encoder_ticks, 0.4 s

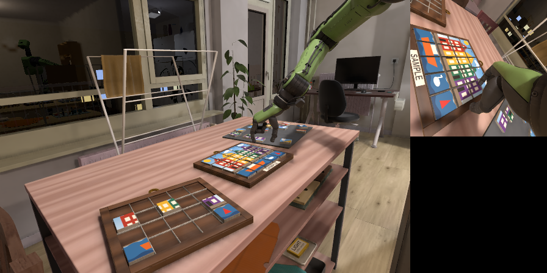R joints -48 66 120 -53 81, 288 -431 64, -5 -12 -99, 91 -42 0, 33, tips 14 14 124, 15 81 125, 7 44 74, -10 41 66. Torso joints 853. Base. Camera 744 300 335, -28 -92 -29, -95 31 -5
1501,2804,3411,1450,2971,33,14,14,124,15,81,125,7,44,74,-10,41,66,853,0,0,2048

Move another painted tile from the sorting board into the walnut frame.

1499,2809,3412,1450,2976,33,14,14,124,15,80,125,7,43,73,-10,40,65,853,0,0,1906
